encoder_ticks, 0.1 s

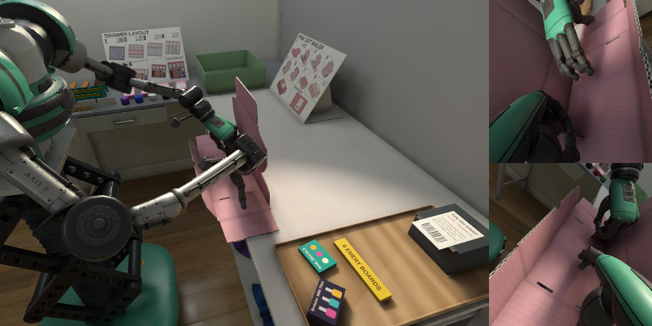R joints 45 34 -46 82 80 -75 -62, 491 -120 800, 0 -4 -100, 1 100 -4, 96, tips 13 -32 108, 22 129 108, 9 115 116, -13 131 104, -31 125 84. L joints 42 40 -57 102 42 -49 -6, 511 71 808, 23 7 -97, -57 82 -8, 0, tips 16 -36 106, 20 -50 107, 7 -45 62, -10 -43 55, -22 -42 50. Torso joints 268. Base. Camera 364 -721 1346, 20 78 -59, 96 -27 -3
2557,2433,1528,2980,2953,1197,1338,96,13,-32,108,22,129,108,9,115,116,-13,131,104,-31,125,84,2525,2501,1397,3210,2526,1496,1979,0,16,-36,106,20,-50,107,7,-45,62,-10,-43,55,-22,-42,50,268,0,0,2048

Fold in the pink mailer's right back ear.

2557,2490,1552,2981,2980,1157,1305,96,15,-36,106,21,129,107,7,129,109,-12,130,104,-31,125,83,2520,2492,1388,3173,2541,1511,1963,0,19,-55,95,22,-35,96,7,-45,63,-11,-42,56,-21,-41,51,268,0,0,2048
